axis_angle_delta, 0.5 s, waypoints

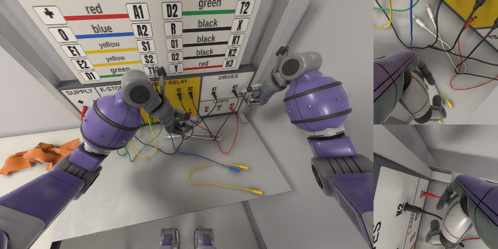R 563 -233 1006, 35 73 -58, 10 -65 -76, 12, tips 17 28 106, 17 66 108, 7 43 68, -11 42 60. L 395 -32 1021, -7 -92 -39, -18 -37 91, 12, tips 18 -28 107, 17 -66 108, 6 -43 74, -10 -41 66. Base. Head 0 52. Camera 137 0 1362, 62 0 -79, 0 -100 0

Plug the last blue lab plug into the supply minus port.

right position: -3.6 4.3 3.0; rotation: 0.10 -0.01 1.00 11.1; gripper: 1.2; thumb: 0.0 0.1 0.0; index: 0.0 0.1 0.0; middle: 0.0 0.1 0.6; ring: 0.1 -0.1 0.5
left position: -4.1 -4.1 -4.0; rotation: 0.40 -0.49 -0.78 36.0; gripper: 1.2; thumb: 0.0 0.0 0.0; index: 0.0 0.0 0.0; middle: 0.0 0.0 0.0; ring: 0.0 0.0 0.0
